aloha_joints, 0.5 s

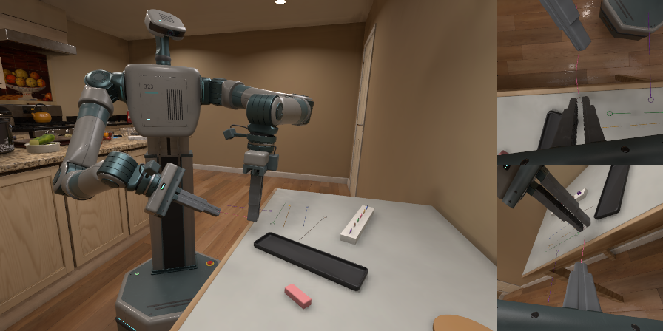R joints 39 8 -37 84 -104 69 7, 632 140 36, 1 88 -48, 53 -41 -74, 0. L joints 78 35 -81 80 -97 88 -75, 700 229 47, -1 -8 -100, -88 48 -3, 10. Torso joints 729. Camera 1265 58 304, -94 26 -22, 26 97 2
[1.359, 0.609, -1.408, 1.390, -1.690, 1.530, -1.306, 0.08, 0.687, 0.133, -0.653, 1.461, -1.809, 1.212, 0.120, 0.00, 0.729]

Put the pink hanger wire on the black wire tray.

[1.375, 0.604, -1.428, 1.429, -1.733, 1.544, -1.260, 0.08, 0.687, 0.133, -0.652, 1.461, -1.809, 1.212, 0.120, 0.00, 0.729]
